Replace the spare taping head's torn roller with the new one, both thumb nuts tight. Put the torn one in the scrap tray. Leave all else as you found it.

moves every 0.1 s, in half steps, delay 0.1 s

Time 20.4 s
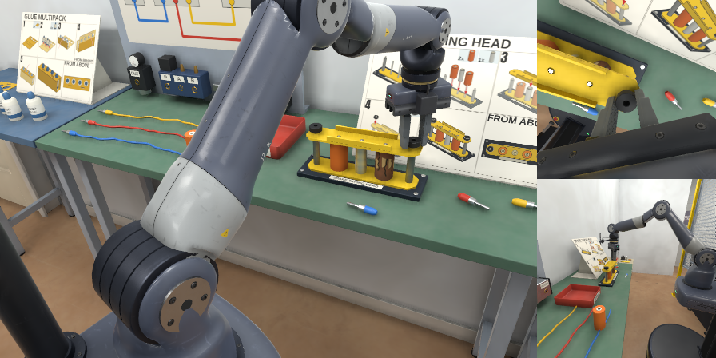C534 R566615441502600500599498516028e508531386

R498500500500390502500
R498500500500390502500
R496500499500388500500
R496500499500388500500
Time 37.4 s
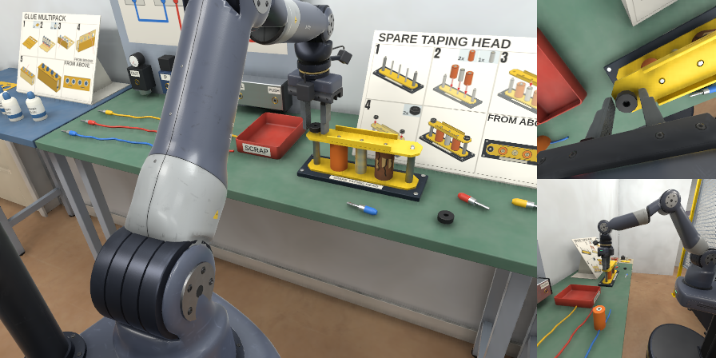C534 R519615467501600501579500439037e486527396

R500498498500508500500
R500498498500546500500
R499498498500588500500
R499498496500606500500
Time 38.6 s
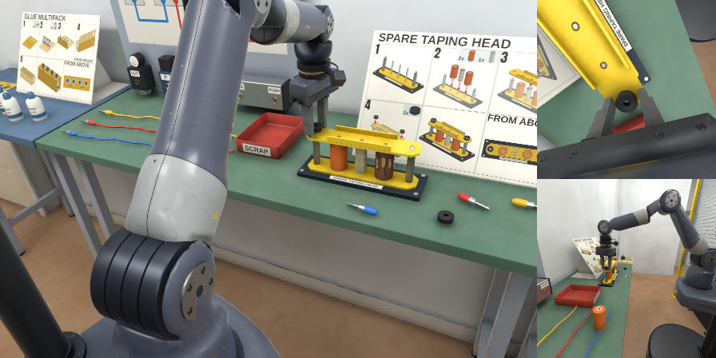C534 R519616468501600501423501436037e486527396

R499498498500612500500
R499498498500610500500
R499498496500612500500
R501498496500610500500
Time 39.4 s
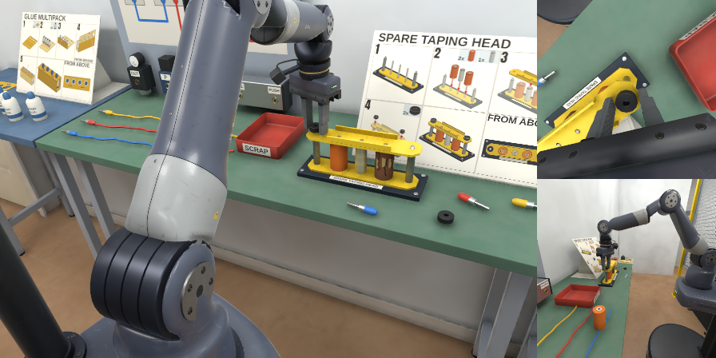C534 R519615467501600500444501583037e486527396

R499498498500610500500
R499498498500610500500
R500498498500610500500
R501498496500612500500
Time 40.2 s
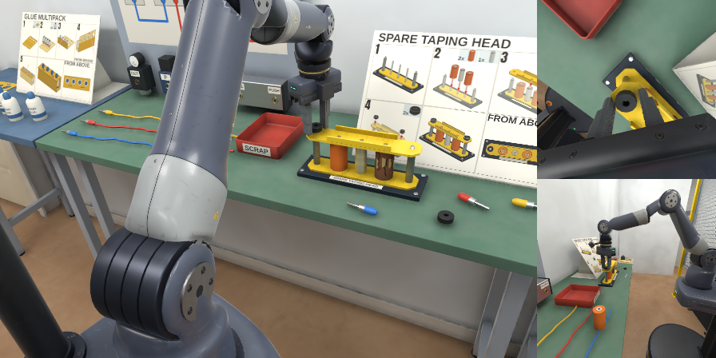C534 R519615467501600500589499546037e486527396

R500498498500602498500
R499498498500564500500
hold
R500498498500504500500
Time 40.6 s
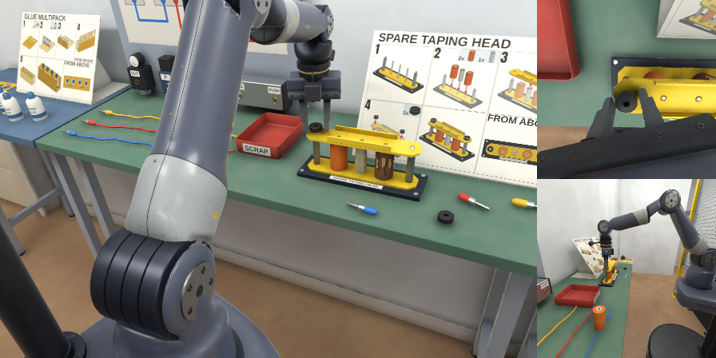C534 R519615467501600500598499480037e486527396

R500498498500500500464
hold
hold
hold
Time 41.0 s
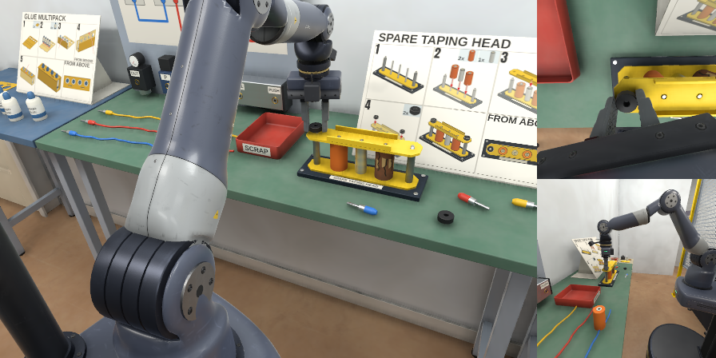C534 R519615468501600500598499478030e486527396

hold
hold
R501498496502454500500
R501498496502408500500
R501500496500390500500
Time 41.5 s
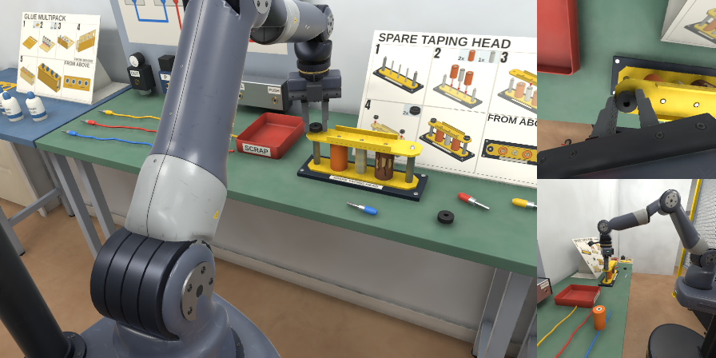C534 R519615468501600500600499501029e486527396

R501500496500388500500
R500500498500388500500
R500500498500388500500
R500500498500388500500
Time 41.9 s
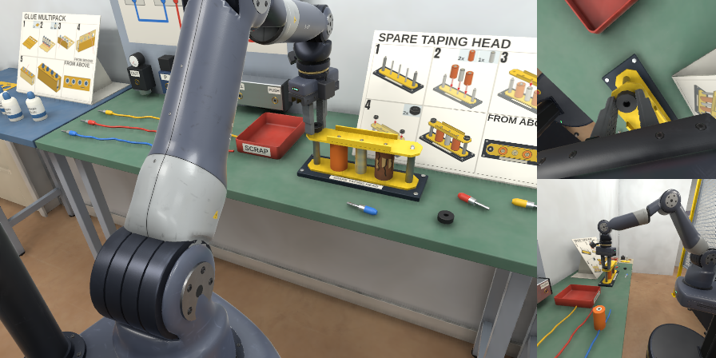C534 R519615468501600500574499568029e486527396

R500500498500390500500
R500500498500390500500
R500500498500388500500
R502500499500390500500
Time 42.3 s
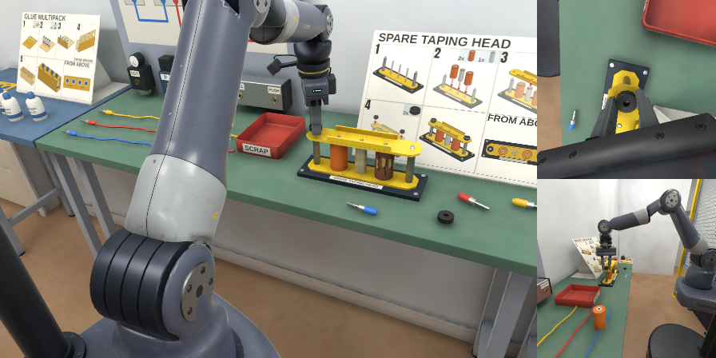C534 R519615467501600501488500599029e486527396

R502500499500390500500
R502500499500388500500
R500500498500390500500
R500500498500388500500
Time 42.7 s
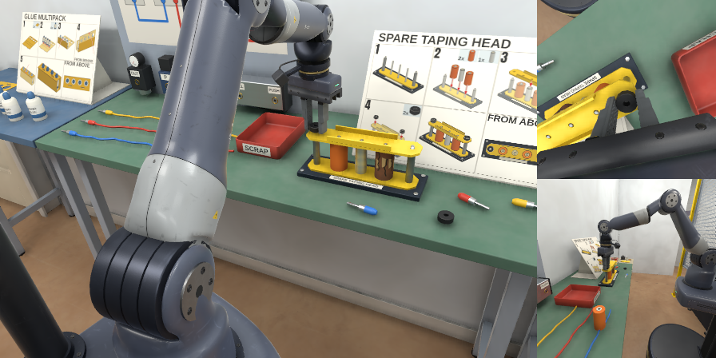C534 R519615467501600501425501566029e486526396

R500500498500388500500
R500500498500390500500
R500500498500390500500
R500500498500388500500
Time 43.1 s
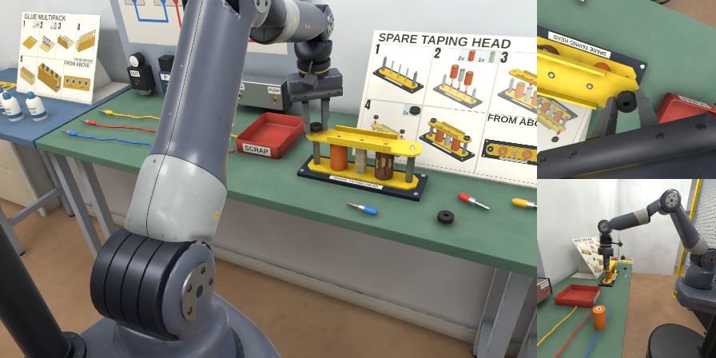C534 R519615467501600501402501478029e486526396

R500500498500390500500
R500500498500388500500
R500500498500390500500
R500500498500390500500
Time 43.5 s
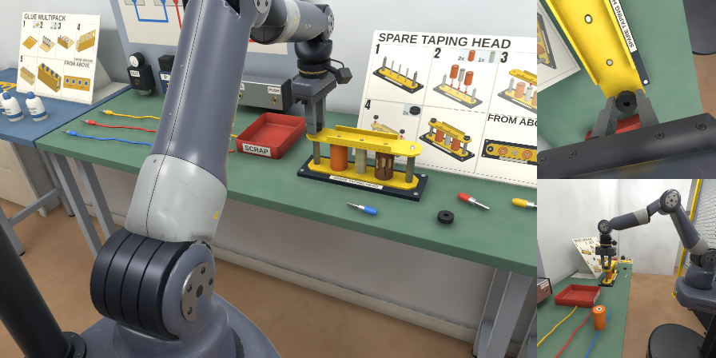C534 R519615467501600501451501413029e486527396

R500500498500390500500
R500500498500388500500
R499500498500388500500
R499502498500388500500
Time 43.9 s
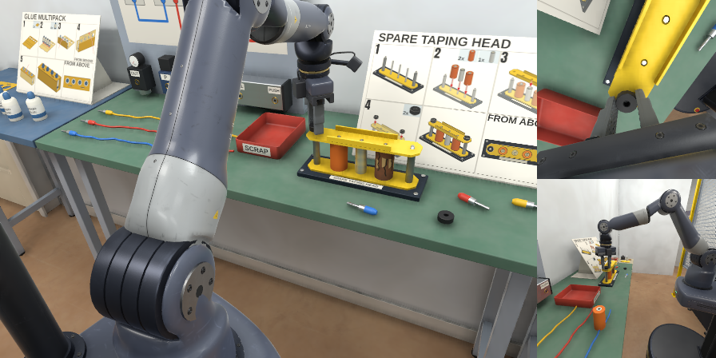C534 R519615467501600500532500405029e486527396

R499502498500396500510
R500502498500438500508
R500502498500478500500
hold
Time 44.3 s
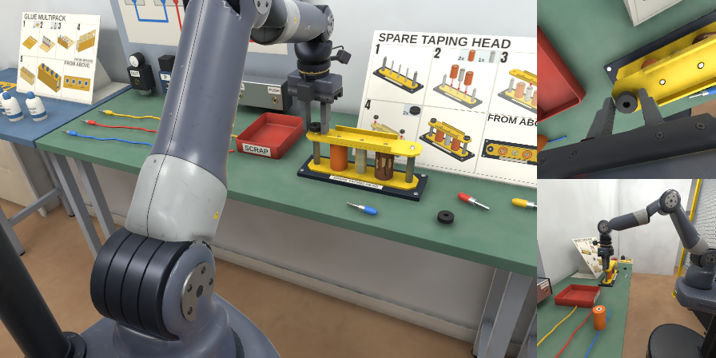C534 R519616468501600500580499440037e486527396

R499496498500508500500
R499496498500548500500
R500498498500588500500
R501498496500606500500
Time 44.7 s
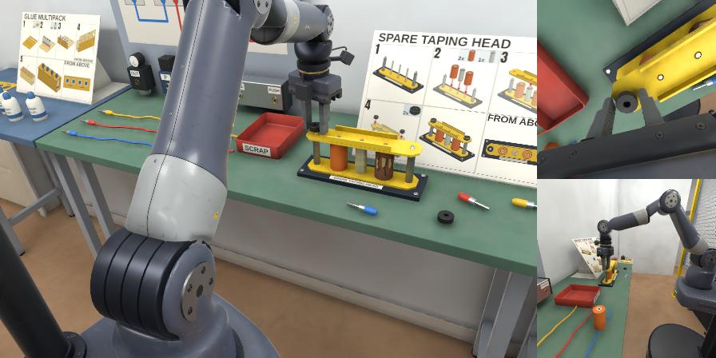C534 R519615468501600500563499422037e486527396

R501498496500610500500
R499498498500612498500
R499498498500612498500
R499498498500610500500
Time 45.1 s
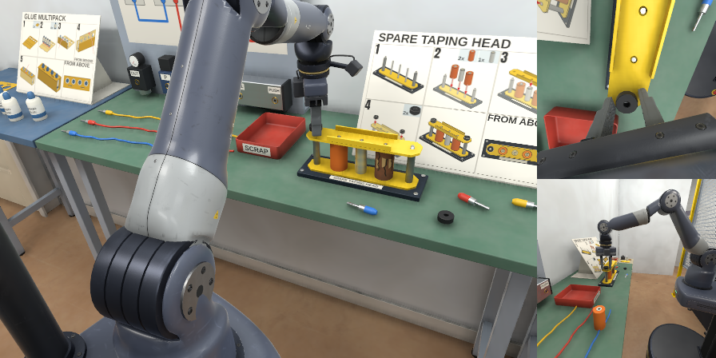C534 R519615467501600500486500401037e486527396

R500498498500612500500
R500498498500612500500
R500498498500610500500
R501498496500610500500
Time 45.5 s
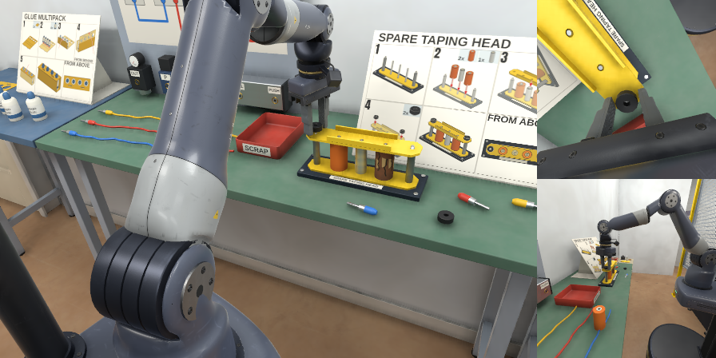C534 R519615468501600500423501436037e486527396

R501500496500610500500
R499498498502612500500
R499498498500610500500
R500498498500612500500
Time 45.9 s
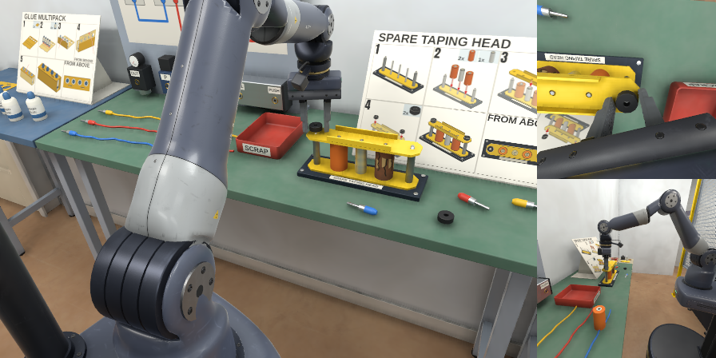C534 R519615467501600500403501524037e486527396

R500500498500610500500
R499498498500610500500
R499498498500612500500
R500498498500610500500
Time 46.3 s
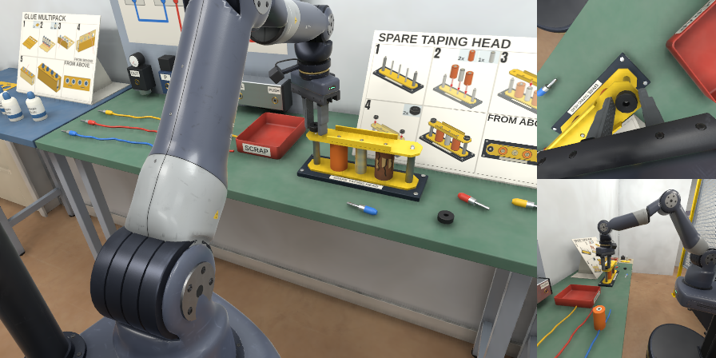C534 R519616468501600500453500588037e486527396

R501498496500610500500
R501498496500612498500
R499498498500612498500
R499498498500612500500
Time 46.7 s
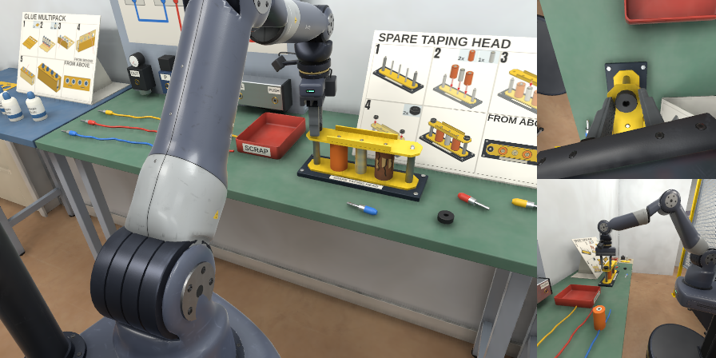C534 R519616467501600500535499594037e486527396

R500498498502612500500
R500498498502610500500
R499498498500608500500
R500498498500610500500
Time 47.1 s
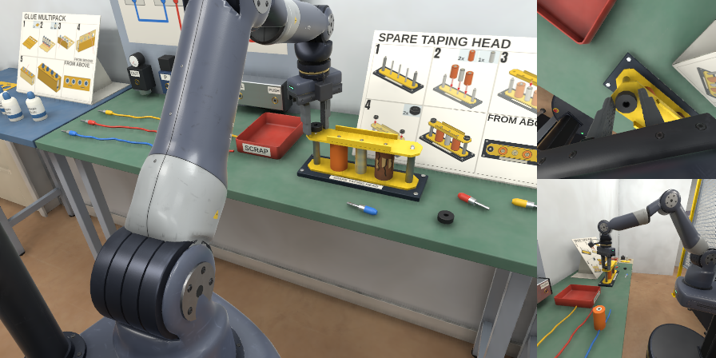C534 R519615467501600501593499537037e486527396

R500498498500604500500
R501498496500564500500
R499498498500522500500
hold
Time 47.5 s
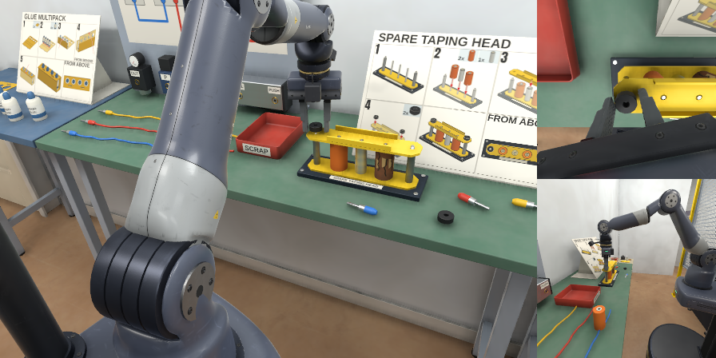C534 R519615467501600500598499479037e486527396

R500498498500500500464
hold
hold
hold
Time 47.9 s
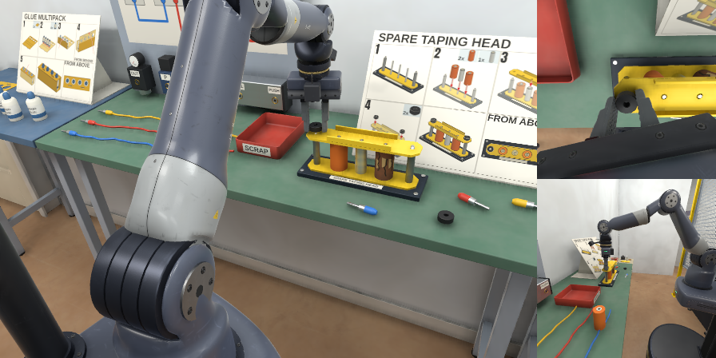C534 R519615468501600500598499478029e486527396

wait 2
R501498496500454500500
R501498496500406500500
R501498496500392500500
R501498496500390500500
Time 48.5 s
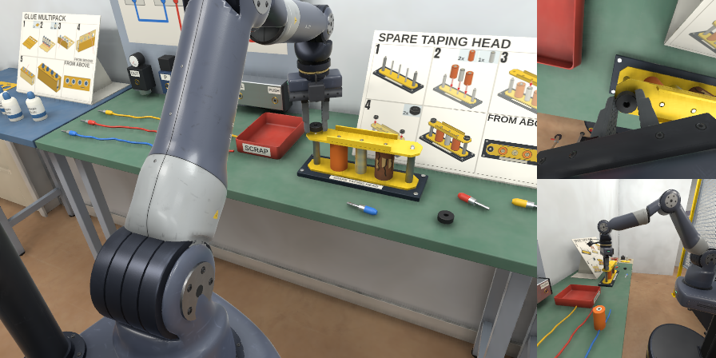C534 R519615468501600500599499512028e486527396

R501498496500388500500
R501498496500388500500
R500500498500388500500
R500500498500388500500
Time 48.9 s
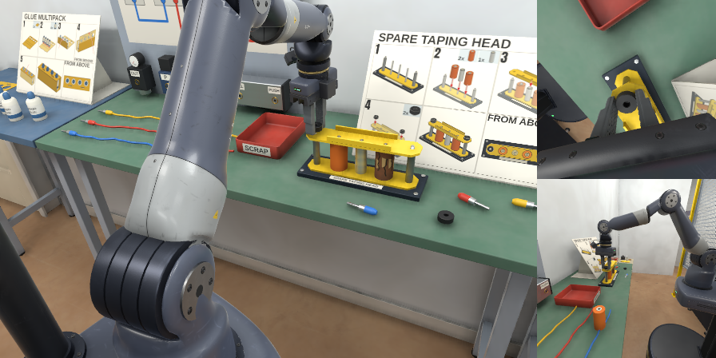C534 R519615467501600500558499582028e486527396

R500500498500388500500
R502500499500390500500
R502500499500388500500
R502500499500388500500
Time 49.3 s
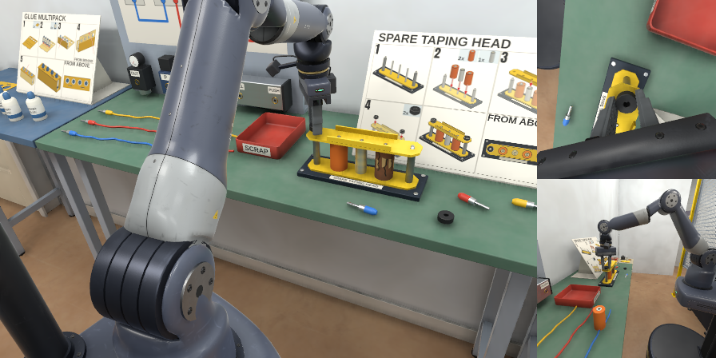C534 R519615467501600500478500598028e486527396

R502500499500386500500
R502500499500388500500
R500500498500388500500
R500500498500388500500
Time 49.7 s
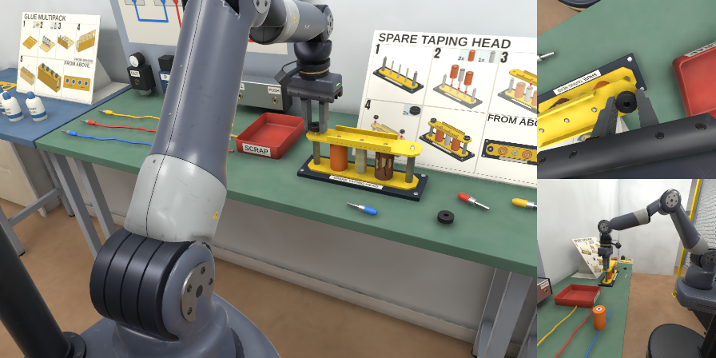C534 R519615467501600500413501549028e486527396

R500500498500390500500
R500500498500390500500
R500500498500388500500
R500500498500388500500
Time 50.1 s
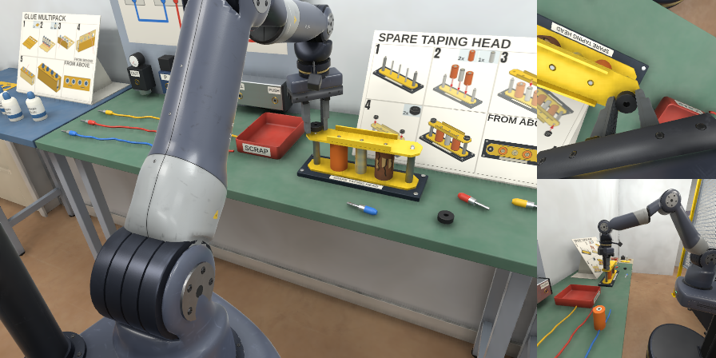C534 R519615467501600501402501478028e486526396

R500500498500388500500
R500500498500388500500
R500500498500390500500
R500500498500390500500
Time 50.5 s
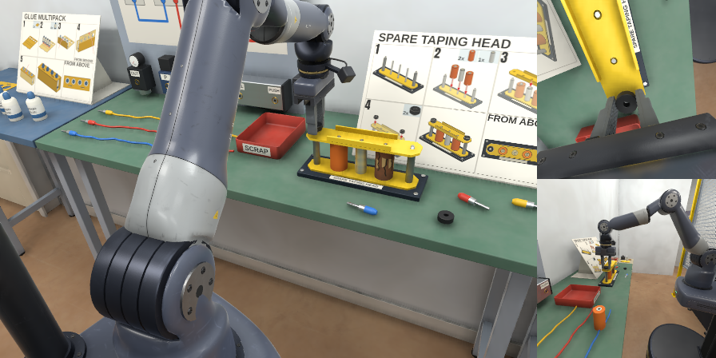C534 R519615467501600501461501408028e486527396

R500500498500390500500
R499500498500388500500
R499500498500388500500
R499500498500398500510
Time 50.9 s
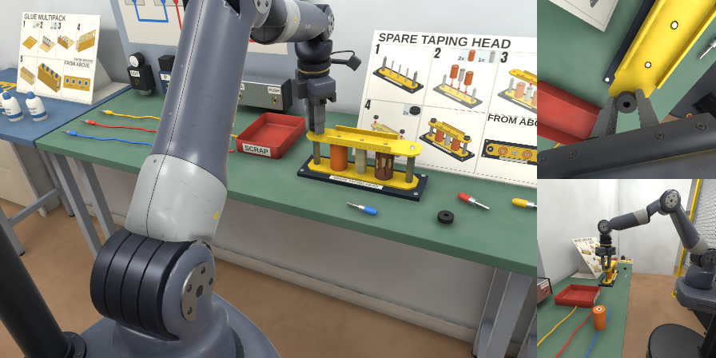C534 R519615467501600500542500409028e486527396

R500500498500436500508
R500500498500476500500
hold
R499498498500508500500
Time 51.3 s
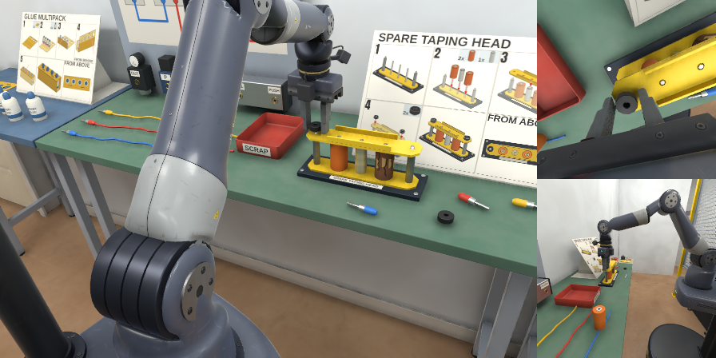C534 R519616468501600500580499440036e486527396

R499498498500544500500
R500498498500578500500
R501498496500594498500
R501498496500600498500
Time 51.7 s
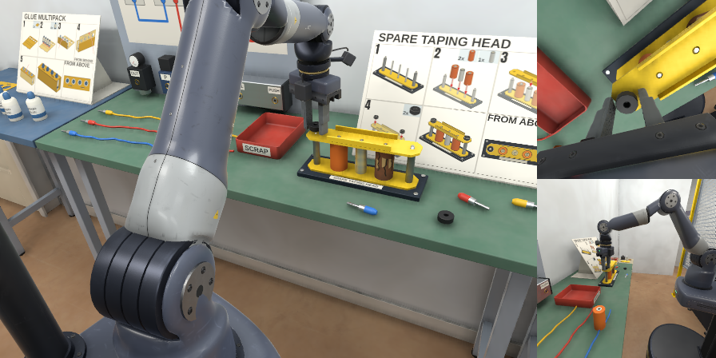C534 R519616468501600500559499419036e486527396

R499498498502600500500
R500498498502600500500
R500498498500598500500
R500498498500598500500
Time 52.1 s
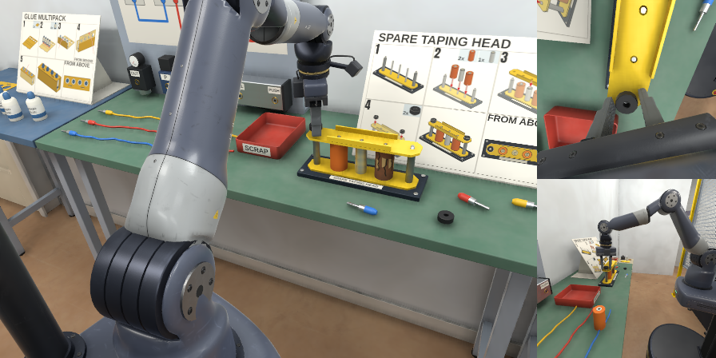C534 R519616467501600501487501401036e486527396

R499498498500598500500
R499498498500598500500
R499498498500598500500
R500498498500600500500
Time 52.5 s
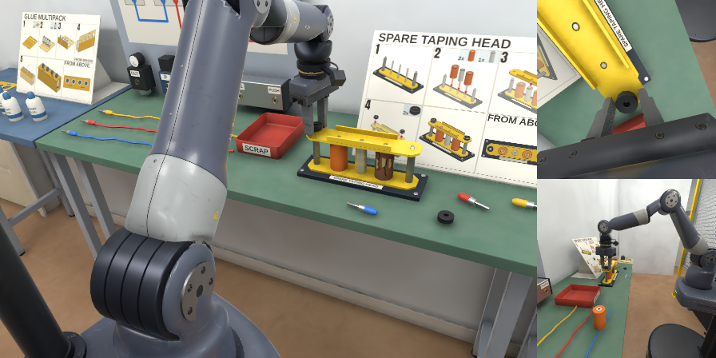C534 R519615468501600500424501435036e486527396

R501498496500600500500
R501498496500592500500
R500498498500556500500
R499498498500520500500
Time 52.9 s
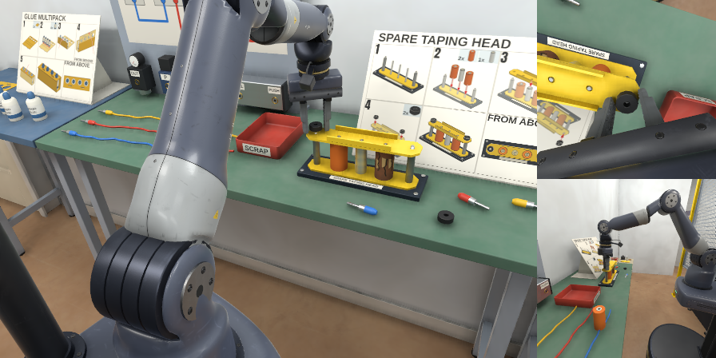C534 R519615467501600500400501503036e486527396

hold
R500498498502500500464
hold
hold
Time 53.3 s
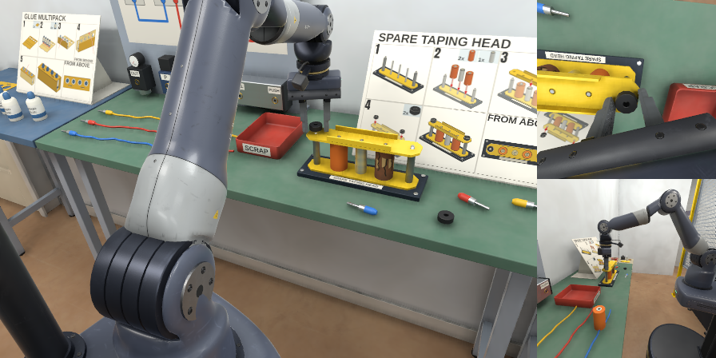C534 R519615468501600500401501512032e486527396

hold
R500498498500498500500
R500494498500486500500
R500492498500470500500
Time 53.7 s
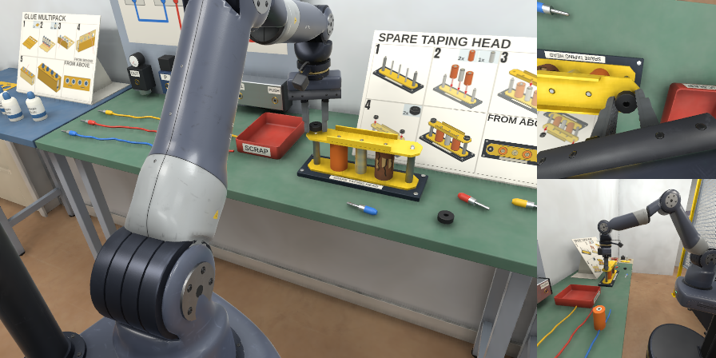C534 R519615468501600500401501510028e486527396

R500490498500438500500
R500490498500406500500
R501490496500392500500
R501490496500390500500
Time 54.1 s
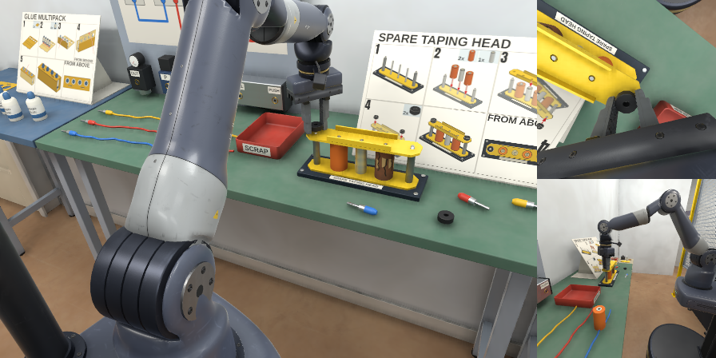C534 R519615468501600500410501457028e486527396

R500490498500390500500
R500492498500390500500
R500492498500390500500
R500492498500388500500
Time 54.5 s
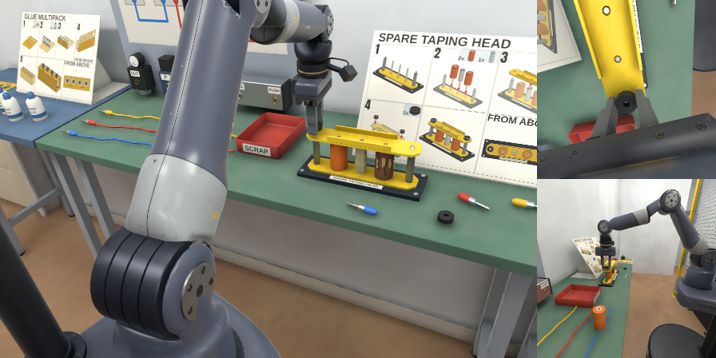C534 R519615467501600500470501405028e486527396

R500492498500388500500
R500492498500390500500
R500496498500392500500
R501500496500396500500
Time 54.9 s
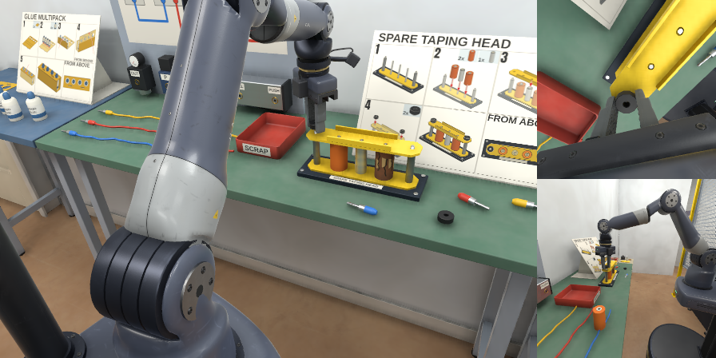C534 R519614468501600500551500414028e486526396

R499500496500434500500
hold
hold
R500498498
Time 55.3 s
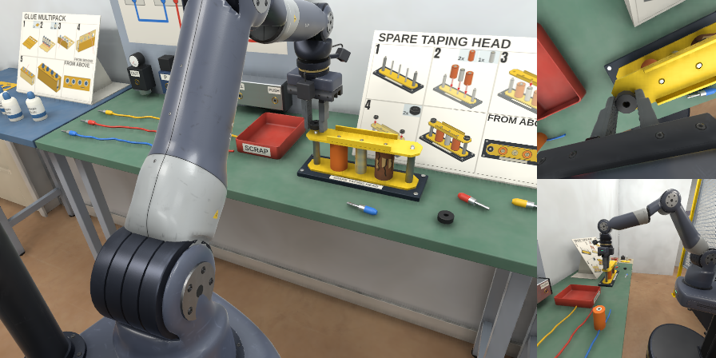C534 R519615467501600500580499440028e486526396

R499492498
R490464500500498500500
R474440504500496500500
R442464511500492500500
R412508516500488500500
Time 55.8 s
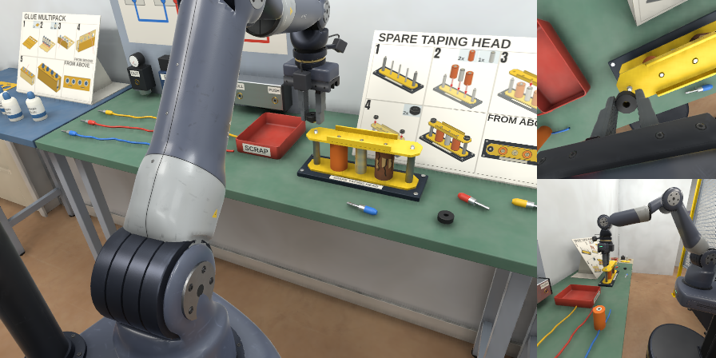C534 R517608468501600500581499441028e483524394

R397532518500486500500
R401540517502486500500
R403550518501486502500
R409556517500488502500
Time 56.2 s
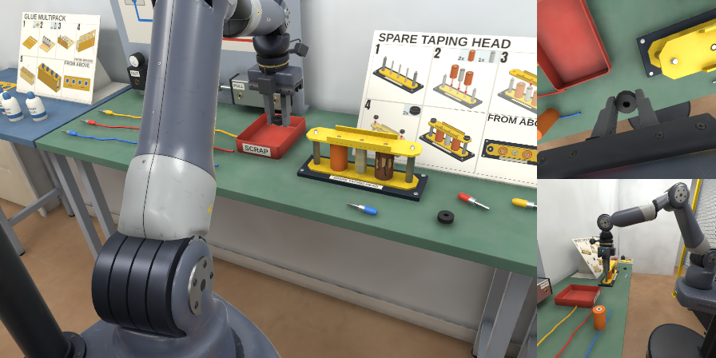C534 R496613472502600500586499450028e475524397

R423570512500490500500
R438582508502492500500
R462588505502494500500
R483582502
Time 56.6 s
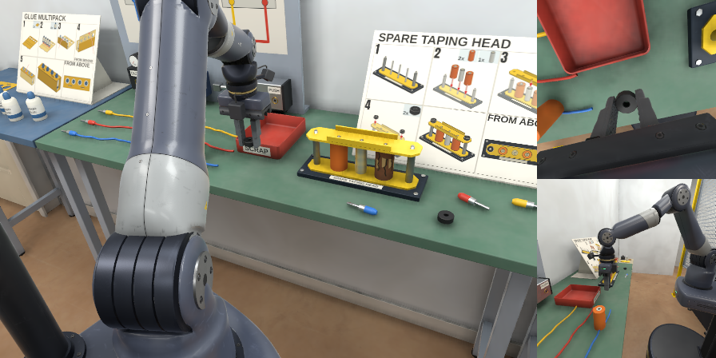C534 R479629476501600500590499457028e468529403

R497554497
R501526496
hold
R500502498
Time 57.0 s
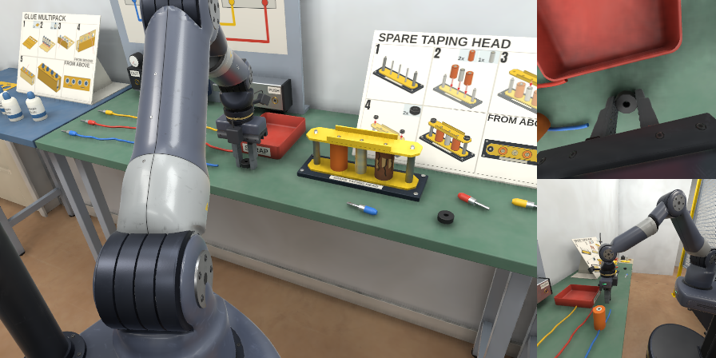C534 R477641477501600501591499458028e468534408

hold
hold
R500502498500500500516
hold
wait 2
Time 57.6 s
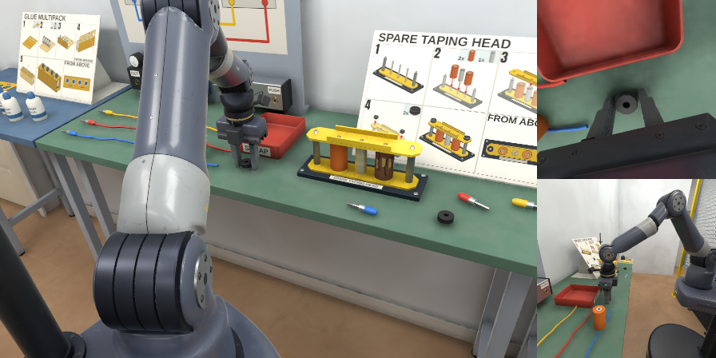C534 R477642477501600501591499458041e468534408

hold
hold
R500472498
R502442499
R507418496500504500500
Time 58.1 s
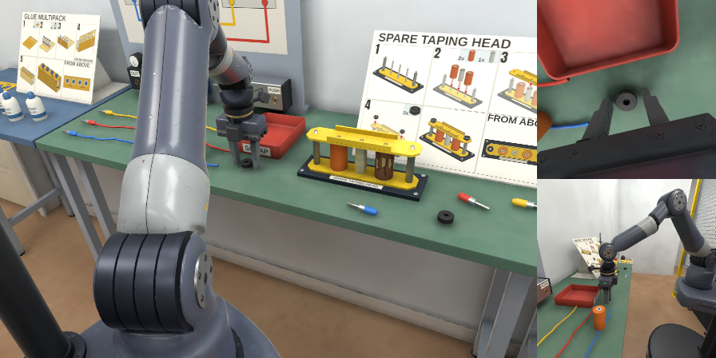C534 R477640477501600501591499458044e468533408

R514408493500510500528
R529406489500522500500
R547412485500532500500
R563430478500544500500
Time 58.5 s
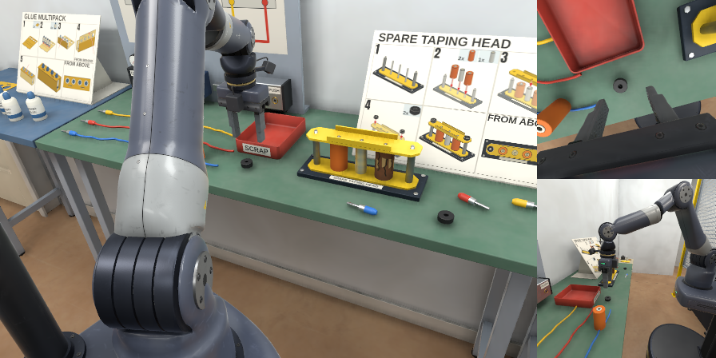C534 R482619475501600501585500447063e468526400

R576446473500554500500
R586466469498562501500
R594478467500566500500
R597490466500566500500
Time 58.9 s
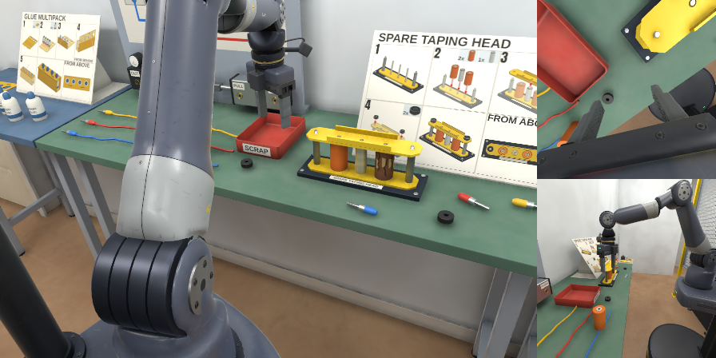C534 R499608469501600500555500417072e474521394

R595494465500566500500
R594496467498568500500
R595496465498568500500
R594496467500566498500
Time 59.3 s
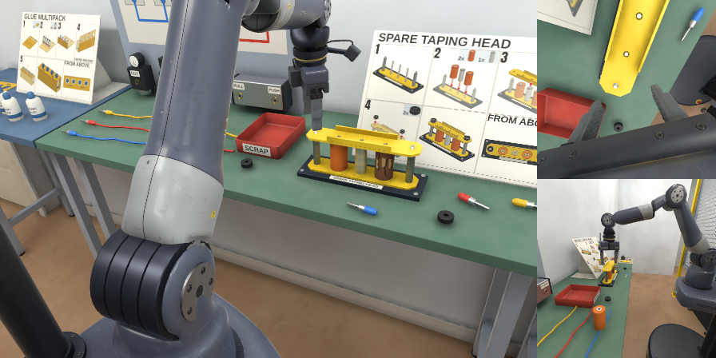C534 R520607462501600500507500400072e483521391

R595498465500568498500
R586514469500562500500
R574530473500552500500
R541524483500530498500
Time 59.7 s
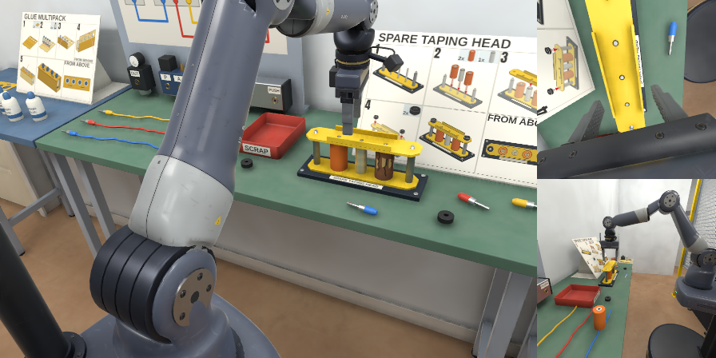C534 R537608456501600500464500407072e493524389

R512508493
hold
hold
R499516498500500500496
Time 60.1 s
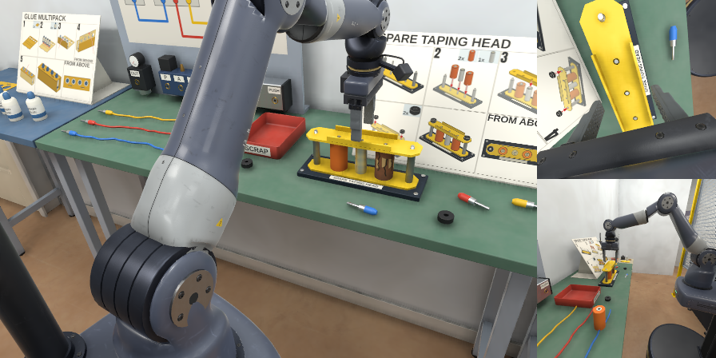C534 R543612454501600500452501412072e496526389

R497534497
R498530500
R498514500
hold
